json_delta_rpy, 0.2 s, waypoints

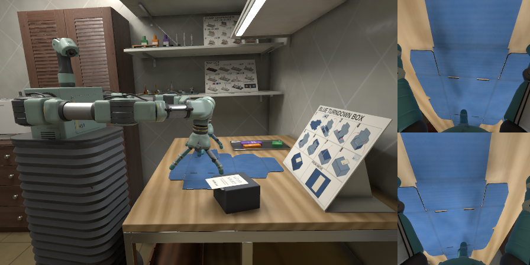R 615 -32 891, -13 4 -99, -92 36 13, 142, tips 0 -109 127, 96 55 129, -96 55 129. L 582 252 880, -9 -8 -99, 78 62 -12, 142, tips 0 109 127, 95 -55 129, -95 -55 129. Base. Camera 827 -903 1218, -22 96 -20, 98 22 -4

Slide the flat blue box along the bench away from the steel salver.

{"right": {"position": {"x": 10.7, "y": 2.0, "z": -11.5}, "rotation": {"roll": 0.0, "pitch": -0.5, "yaw": 0.0}, "thumb": {"thumb_x": 0.0, "thumb_y": 0.5, "thumb_z": 0.0}, "index": {"index_x": 0.3, "index_y": 0.1, "index_z": -0.2}, "middle": {"middle_x": -0.3, "middle_y": 0.1, "middle_z": -0.2}}, "left": {"position": {"x": -0.2, "y": -0.3, "z": 0.2}, "thumb": {"thumb_x": 0.0, "thumb_y": 0.5, "thumb_z": 0.2}, "index": {"index_x": 0.1, "index_y": 0.0, "index_z": 0.0}, "middle": {"middle_x": -0.1, "middle_y": 0.0, "middle_z": 0.0}}, "base": {"forward": -0.2, "left": 0.1, "turn_left": 0.0}}
